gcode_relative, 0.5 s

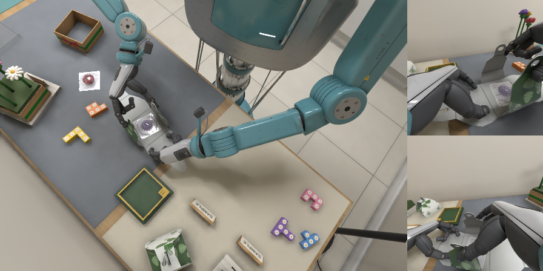R 394 -189 92, 34 67 -66, 84 -53 -10, 59, tips 15 -4 124, 15 96 125, 7 43 74. L 429 -112 14, -26 -60 -76, -91 41 -1, 33, tips 18 -14 124, 16 -79 125, 6 -44 73. Base. Camera 586 33 705, -32 -5 -94, -39 92 9

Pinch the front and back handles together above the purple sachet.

T1 G91 G1 X-0.7 Y-0.4 Z0.0 A-0.1 B0.0 C-0.2 S24.2
T1 M100 (thumb) 0.0 16.2 -0.3
T1 M100 (index) 0.0 -16.5 -0.1
T2 G91 G1 X0.0 Y0.0 Z0.0 A0.0 B0.0 C0.0 S35.2
